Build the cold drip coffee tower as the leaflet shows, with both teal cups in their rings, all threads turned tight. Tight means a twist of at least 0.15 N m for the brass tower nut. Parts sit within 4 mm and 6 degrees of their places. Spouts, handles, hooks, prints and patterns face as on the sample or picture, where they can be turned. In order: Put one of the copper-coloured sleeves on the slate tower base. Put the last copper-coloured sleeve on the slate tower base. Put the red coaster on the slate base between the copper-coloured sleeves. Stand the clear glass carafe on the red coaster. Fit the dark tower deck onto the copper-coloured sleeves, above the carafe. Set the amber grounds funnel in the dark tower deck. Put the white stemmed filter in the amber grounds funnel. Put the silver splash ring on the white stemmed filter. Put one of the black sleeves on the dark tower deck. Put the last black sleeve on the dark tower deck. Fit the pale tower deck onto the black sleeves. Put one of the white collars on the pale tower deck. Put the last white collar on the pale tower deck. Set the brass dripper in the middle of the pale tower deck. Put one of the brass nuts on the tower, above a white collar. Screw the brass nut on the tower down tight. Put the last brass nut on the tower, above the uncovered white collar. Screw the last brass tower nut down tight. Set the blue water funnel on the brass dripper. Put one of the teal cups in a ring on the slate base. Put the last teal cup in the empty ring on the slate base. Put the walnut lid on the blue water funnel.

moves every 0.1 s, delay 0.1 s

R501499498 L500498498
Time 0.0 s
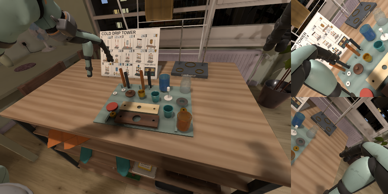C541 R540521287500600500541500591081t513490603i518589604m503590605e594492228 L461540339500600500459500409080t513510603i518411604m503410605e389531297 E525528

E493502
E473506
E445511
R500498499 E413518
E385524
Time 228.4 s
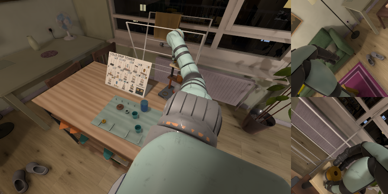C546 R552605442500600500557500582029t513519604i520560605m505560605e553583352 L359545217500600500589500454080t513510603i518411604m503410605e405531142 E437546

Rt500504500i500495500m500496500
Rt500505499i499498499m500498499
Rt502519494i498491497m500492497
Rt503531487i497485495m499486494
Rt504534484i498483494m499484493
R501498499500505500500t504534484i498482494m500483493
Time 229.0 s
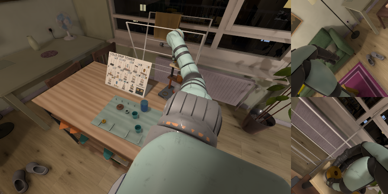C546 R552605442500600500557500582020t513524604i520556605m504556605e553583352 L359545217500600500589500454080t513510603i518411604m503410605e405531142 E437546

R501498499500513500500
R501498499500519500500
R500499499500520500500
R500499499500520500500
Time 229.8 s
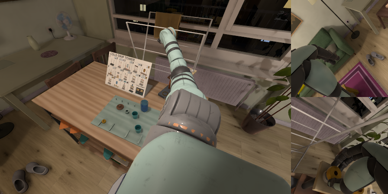C546 R552606442500600500591500542019t511524604i522554605m507556605e540579358 L359545217500600500589500454080t513510603i518411604m503410605e405531142 E437546

R501499499500513500500t499500500i500499500m500500501
R501499499500508500500t499499500i500501500m500501500
Rt499499500i500501500m501502500
Rt499499500i500502500m501502500
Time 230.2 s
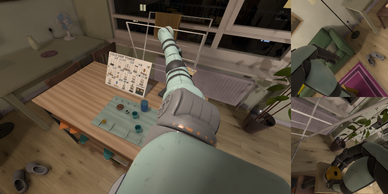C546 R552606442500600500596500526023t511521604i522556605m507558605e534573361 L359545217500600500589500454080t513510603i518411604m503410605e406531142 E437546

Rt500498500i500503500m500503500
Rt501495500i499505500m500504500
Rm499502500
R500498498t502498500i498502500
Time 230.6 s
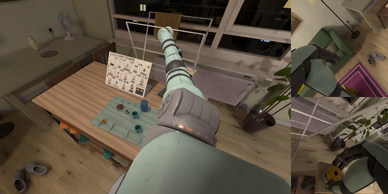C546 R552606442500600500596500527031t511518604i522560605m507561605e534573361 L359545217500600500589500454080t513510603i518411604m503410605e405531142 E437546

Rt501500500m499500500
Rt501501500
R500498499500494500500
R500498499500481500500
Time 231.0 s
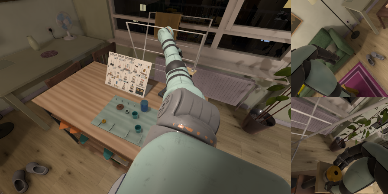C546 R552606442500600500596500528032t512517604i520561605m506561605e534574361 L359545217500600500589500454080t513510603i518411604m503410605e405531142 E437546

R501497498501472501500e532521487
R502497498500470501500
R502497498500469500500
R500498498500469500500
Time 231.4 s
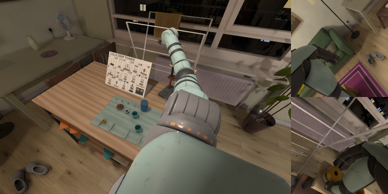C546 R552605442500600500577500564032t512517604i520561605m506561605e545581356 L359545216500600500589500454080t513510603i518411604m503410605e405531142 E437546

R500498498500477500500
R500498499500489501500
R500498499
hold
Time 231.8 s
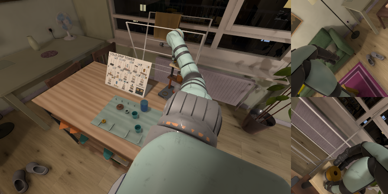C546 R552605442500600500557500583032t512517604i520561605m506561605e552583352 L359545217500600500589500454080t513510603i518411604m503410605e405531142 E437546

Rt500505500i500495500m500495500
hold
Rt500505500i500495500m500495500
Rt500504500m500499500
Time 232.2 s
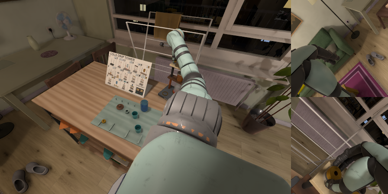C546 R552605442500600500557500582025t513521604i520557605m506558606e553583352 L359545217500600500589500454080t513510603i518411604m503410605e405531142 E437546

Rt501512497i499494499m499493498
Rt503525491i498488496m499487495
Rt504535483i497482493m499482491
hold
R501498499501505500500t504534483i498481493m499482492
R501498499500513500500
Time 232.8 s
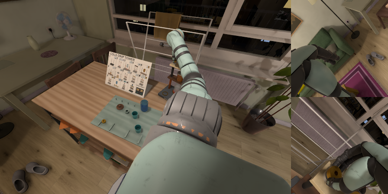C546 R552605442500600500557500582020t513524604i519556605m505556605e553583352 L359545217500600500589500454080t513510603i518411604m503410605e405531142 E437546

R501498499500519500500
R501498499500521500500
R501499499500521500500
R501499499500520499500
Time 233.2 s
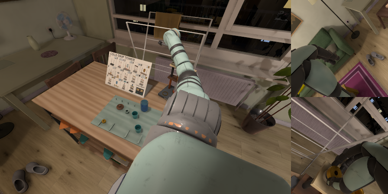C546 R552605442500600500576500566019t513524604i521555605m503555605e547582355 L359545217500600500589500454080t513510603i518411604m503410605e405531142 E437546

R501499499500520499500
R501499499500520500500
R501499498500518500500t502519494i498491497m501491497
R501499498500513500500t501500500i500500501m500499500
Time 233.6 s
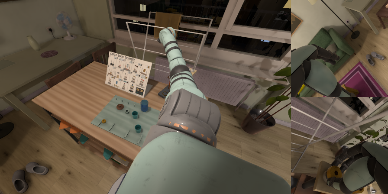C546 R552606442500600500592500539019t513524604i522555605m503555605e538577360 L359545217500600500589500454080t513510603i518411604m503410605e406531142 E437546

R501499499500508500500t500499500i500501500m500501500
Rt500499500i500501500m499501500
Rt500499499i500502499m500502499
Rt500499500i500503500m500503500
